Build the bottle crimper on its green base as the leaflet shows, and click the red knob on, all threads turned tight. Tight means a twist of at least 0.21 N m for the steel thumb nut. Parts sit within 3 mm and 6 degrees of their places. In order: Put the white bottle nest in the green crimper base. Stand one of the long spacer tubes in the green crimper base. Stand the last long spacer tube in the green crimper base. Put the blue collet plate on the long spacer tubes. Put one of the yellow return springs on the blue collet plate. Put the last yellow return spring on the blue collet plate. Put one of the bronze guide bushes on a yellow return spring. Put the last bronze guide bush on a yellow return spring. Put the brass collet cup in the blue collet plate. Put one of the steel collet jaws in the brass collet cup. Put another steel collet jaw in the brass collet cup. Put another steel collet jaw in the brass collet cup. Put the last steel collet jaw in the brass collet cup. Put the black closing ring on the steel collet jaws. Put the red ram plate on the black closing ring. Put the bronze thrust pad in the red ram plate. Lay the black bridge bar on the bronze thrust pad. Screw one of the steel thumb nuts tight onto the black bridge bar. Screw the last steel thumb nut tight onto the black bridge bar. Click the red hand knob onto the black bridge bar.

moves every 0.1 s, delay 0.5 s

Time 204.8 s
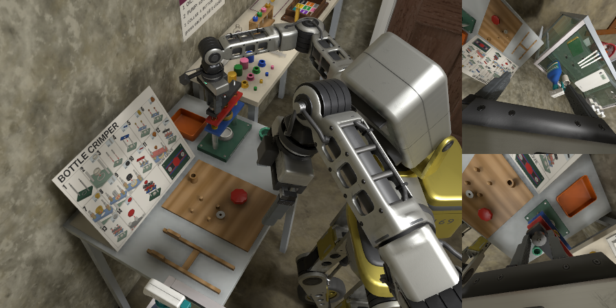C552 R489745493500600500444500583035e559691512 L517658355471596500503501400110e564628293

R500500500500450500500
R500499500500450500500
R500500500500450500500e500496501
R500500500500450500500
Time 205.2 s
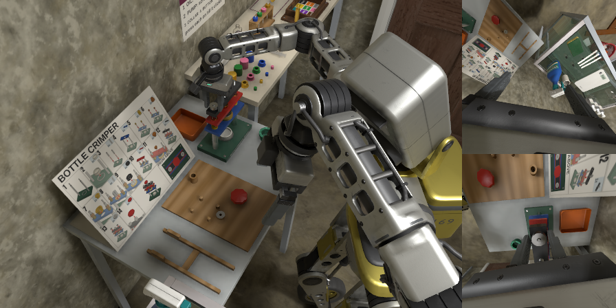C552 R489745493500600500404500528035e559691512 L517658355471596500503501400110e564628293

R500499500500450500500
R500500500500450500500
R500501500500450500500
R500500500500450500500
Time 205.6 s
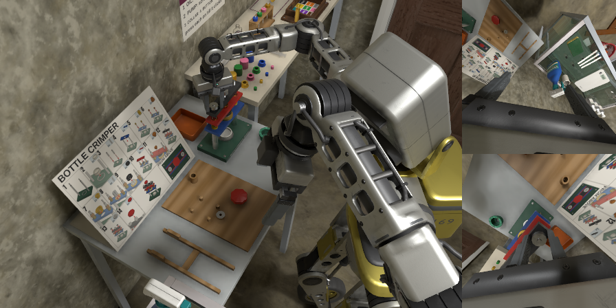C552 R489745493500600500411500454035e559692512 L517658355471596500503501400110e564628293

R500500500500450500500
R500500500500450500500
R500500500500450500500
R500500500500450500500
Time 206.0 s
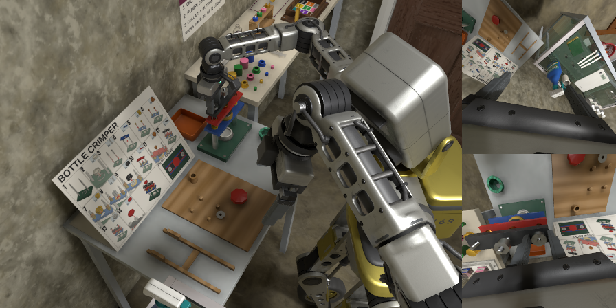C552 R489745493500600500459500409035e559691512 L517658355471596500503501400110e564628293

R500500500500450500500e498498500
R500500500500450500500
R500500500500450500500
R500500500500450500500
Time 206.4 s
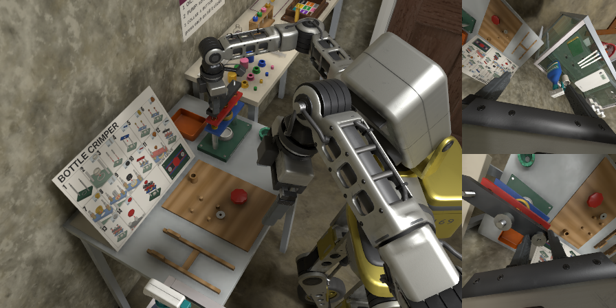C552 R489745493500600500533500406035e559691512 L517658355471596500503501400110e564628293

R500500500500462500500
R500500500500482500500
hold
hold
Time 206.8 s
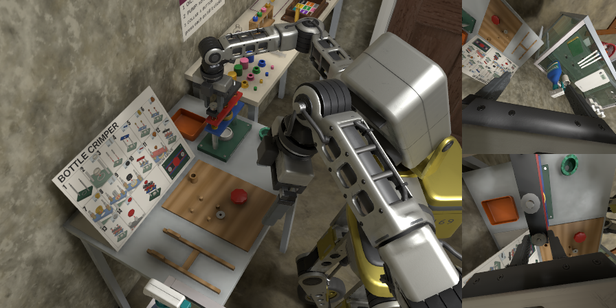C552 R489745493500600499593500463035e559691512 L517658355471596500503501400110e564628293

R500500500500500500477
hold
hold
hold
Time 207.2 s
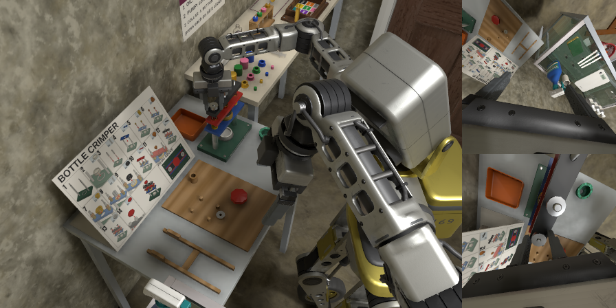C552 R489745493500600500600500507035e559691512 L517658355471596500503501400110e564628293

R500500500500504500500
R500500500500520500500
R500500500501537500500
R500500500501545500500e500496501
R500500500500546500500
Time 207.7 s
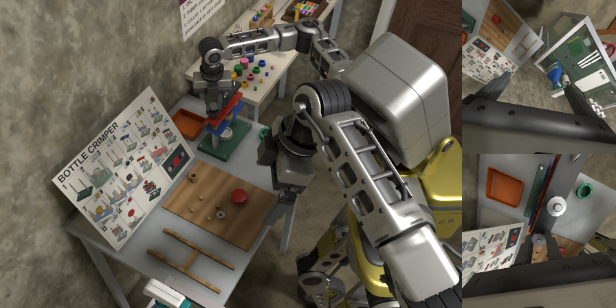C552 R489745493500600500600500507025e559691512 L517658355471596500503501400110e564628293

R500500500500546500500
R500500500500546500500
R500500500500546500500
R500500500500547500500
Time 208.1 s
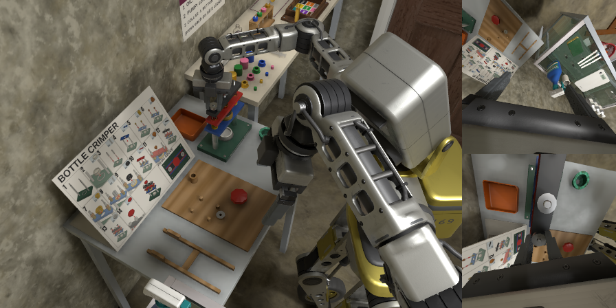C552 R489745493500600500597500478025e559692512 L517658355471596500503501400110e564628293

R500500500500547500500
R500500500500545500500
R500500500500536500500
R500500500500526500500
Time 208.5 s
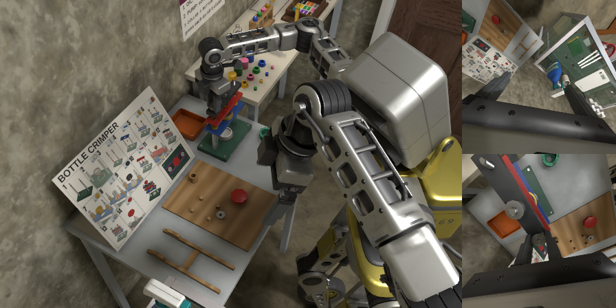C552 R489745493500600500560500420025e559691512 L517658355471596500503501400110e564628293

R500500500500522500500
R500500500500522500500
R500500500500522500500
R500500500500522500500
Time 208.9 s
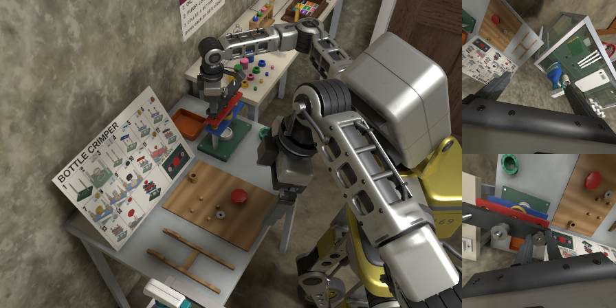C552 R489745493500600500494500400025e559691512 L517658355471596500503501400110e564628293

R500500500500522500500e500496501
R500500500500521500500
R500500500500494500500
hold
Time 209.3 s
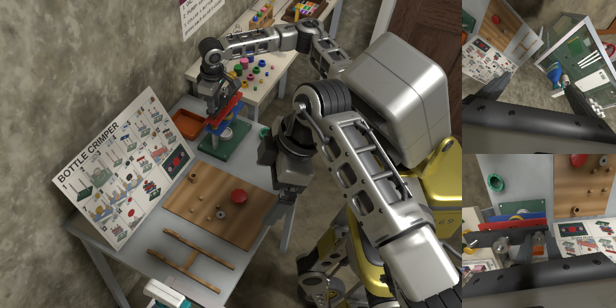C552 R489745493500600500458500409025e559692512 L517658355471596500503501400110e564628293

hold
hold
hold
R500500500500507500500
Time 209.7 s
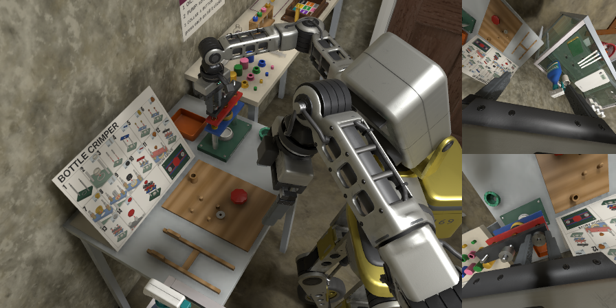C552 R489745493500600500433500426025e559691512 L517658355471596500503501400110e564628293

R500500500500516500500
R500500500500521500500
R500500500500522500500
R500500500500522500500
R500500500500520500500
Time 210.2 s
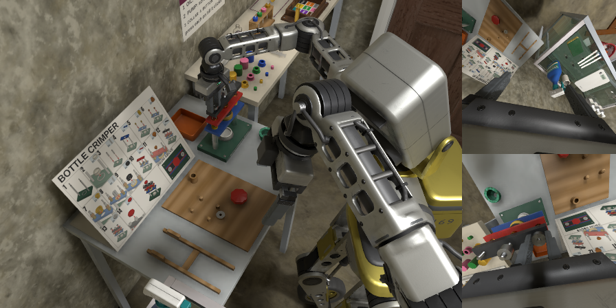C552 R489745493500600500441500419025e559691512 L517658355471596500503501400110e564628293

R500500500500513500500
hold
hold
R500500500500501500515
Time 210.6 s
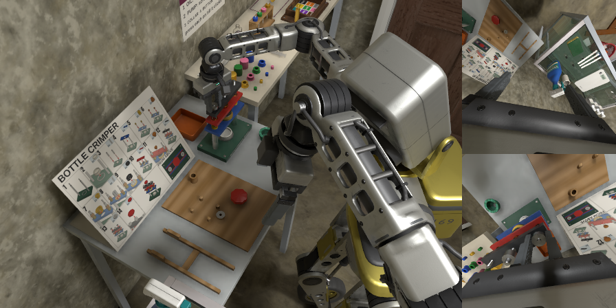C552 R489745493500600500423500436026e559691512 L517658355471596500503501400110e564628293

hold
hold
hold
R500498500
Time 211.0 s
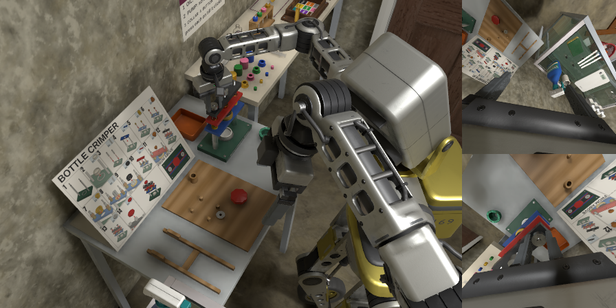C552 R489745493500600500413500452027e559691512 L517658355471596500503501400110e564628293

R500491499
R500484497
R501488488500498500500
R502497476500496500500
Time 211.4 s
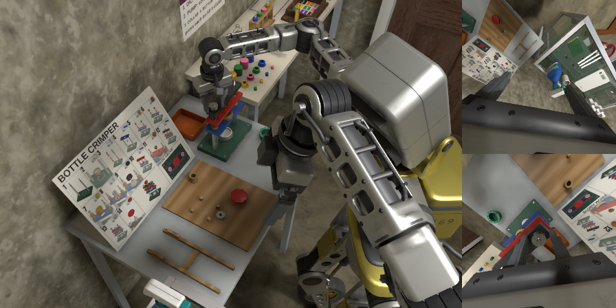C552 R489745493500600500412500452042e559691512 L517658355471596500503501400110e564628293

R503508463500494500500
R504516453500491500500
R504520449500489500500
R504523448500488500500
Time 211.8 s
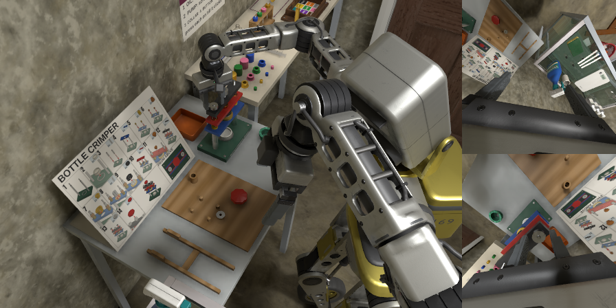C552 R489740492500600500412500452042e558691512 L517658355471596500503501400110e564628293

R504526449499487500500
R505529451499487500500
R505531453500487500500
R504533454500487500500
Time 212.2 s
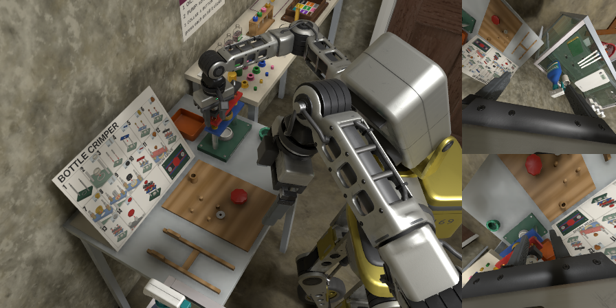C552 R491745474500600500418500442042e554692511 L517658355471596500503501400110e564628293

R503535456500488500500
R503536459499489500500
R503534465499491500500e482516478
R503530471500493500500
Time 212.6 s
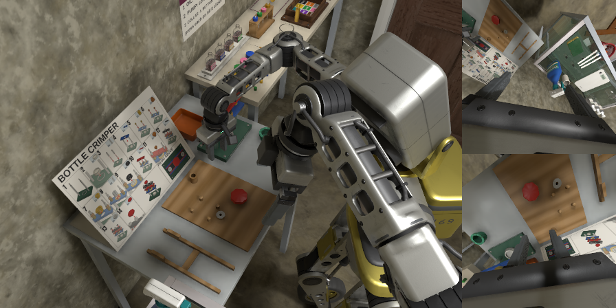C552 R493757452500600500431500428042e544697505 L517658355471596500503501400110e564628293

R502523478500495501500
R501516485500497501500
R501508493
hold
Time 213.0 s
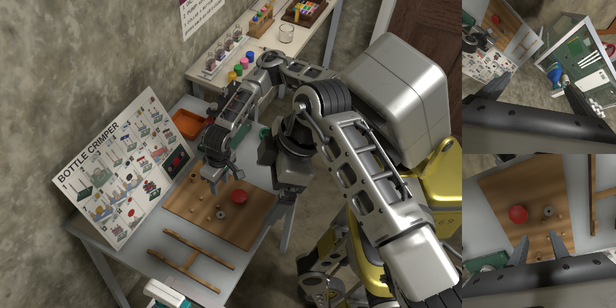C552 R494772433500600500445500416042e533706495 L517658355471596500503501400110e564628293

hold
hold
hold
hold
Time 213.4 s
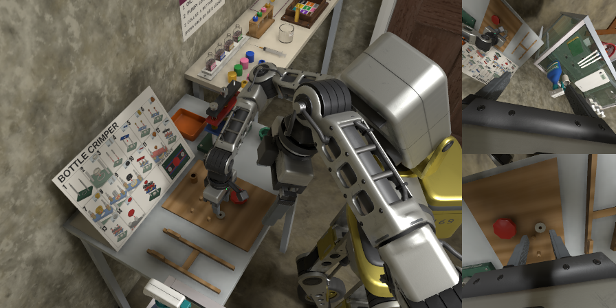C552 R495782424500600500451500413042e528712487 L517658355471596500503501400110e564628293

R499499500
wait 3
R500509500
R499519500
R499525500500500499500
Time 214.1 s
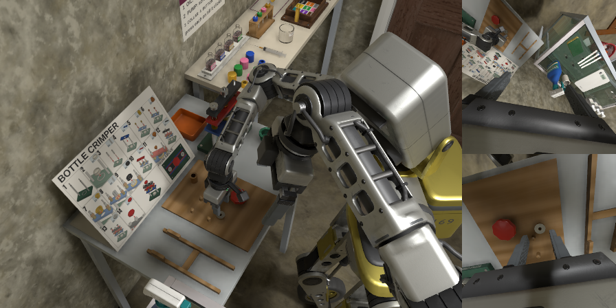C552 R495782424500600500451500413042e528712487 L517658355471596500503501400110e564628293

R500525500
R500521500
R500515501
R500508500
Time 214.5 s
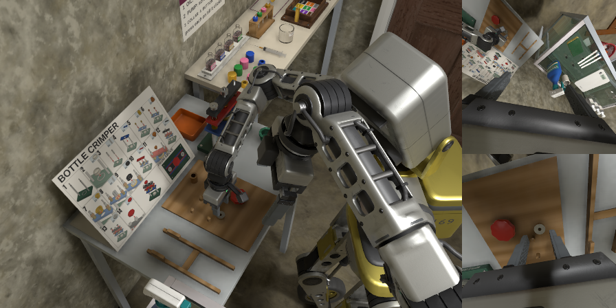C552 R495784424500600500451500413042e528713487 L517658355471596500503501400110e564628293

hold
hold
hold
R500499500499500500474
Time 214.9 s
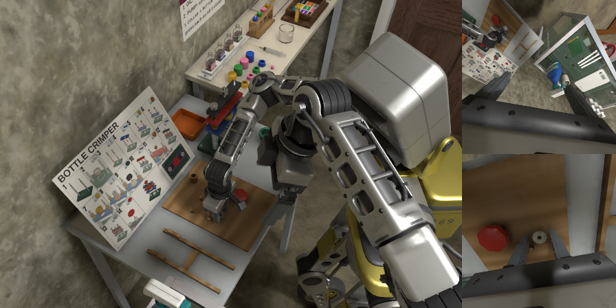C552 R495793424501600500451501413042e529717484 L517658355471596500503501400110e564628293

hold
hold
hold
hold
hold
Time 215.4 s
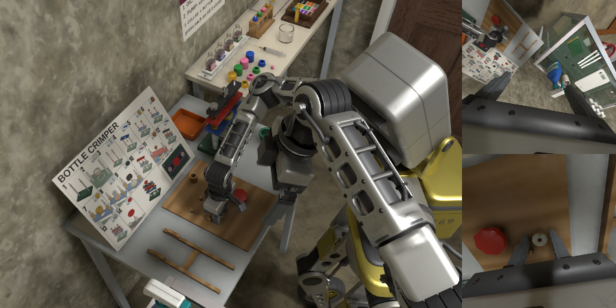C552 R495795424501600500451500413042e529718484 L517658355471596500503501400110e564628293

R501486502500497500500
R502472506500493501500
R507462518500486501500e507476521
R512459530500480500500e515471529
R515460538500475499500
R517464542500472499500
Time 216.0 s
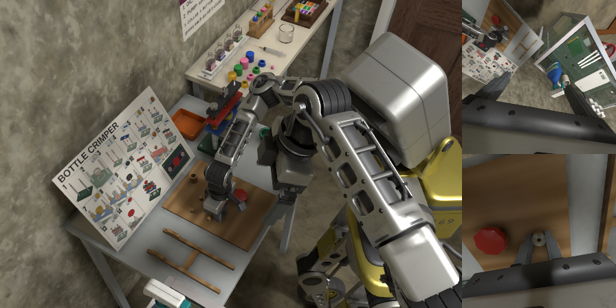C552 R495795424501600499451500413025e529718484 L517658355471596500503501400110e564628293

R518468545501470500500
R518471546501468500500
R517473547501467500500
R515474547500466500500
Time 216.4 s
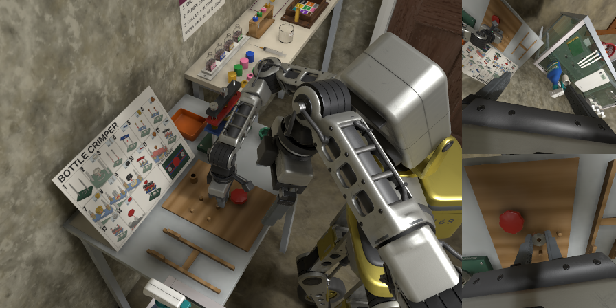C552 R497782430499600499465499406025e533709493 L517658355471596500503501400110e564628293

R512474547500466500500
R509475548501466500500
R506476549501466500500
R503476550501466499500
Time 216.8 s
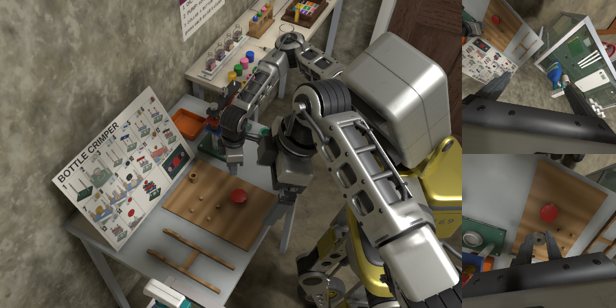C552 R505765451499600499514500401025e549698508 L517658355471596500503501400110e564628293

R500476552501467500500
R497476553500468500500
R495477553500469500500
R492478551501472500500
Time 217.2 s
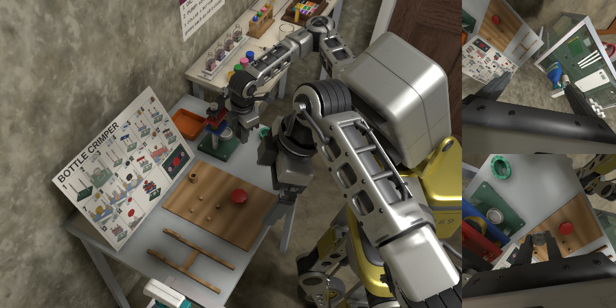C552 R511754472499600499561500421025e569691515 L517658355471596500503501400110e564628293

R491481546501477500500
R490485539501482500500
R492489530501487500500
R494492520501492500500
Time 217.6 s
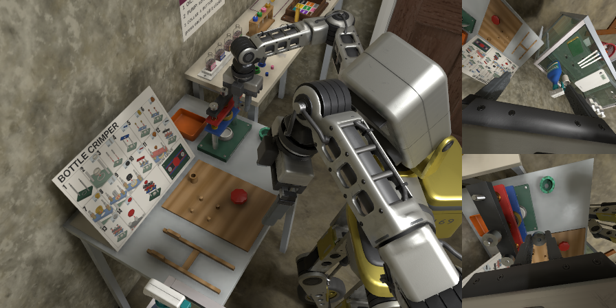C552 R511744492500600499589500454025e580687516 L517658355471596500503501400110e564628293

R496495510
R498499503500499501500
hold
R501501500500500500500
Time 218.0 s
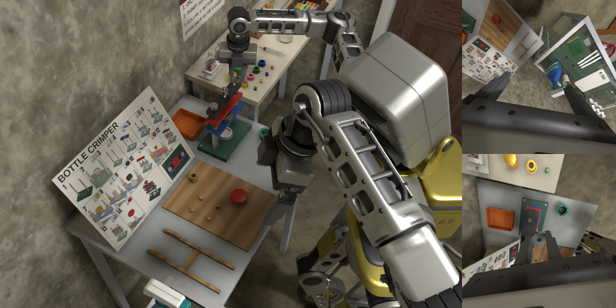C552 R508735514500600499600500490025e579687516 L517658355471596500503501400110e564628293

hold
hold
hold
hold
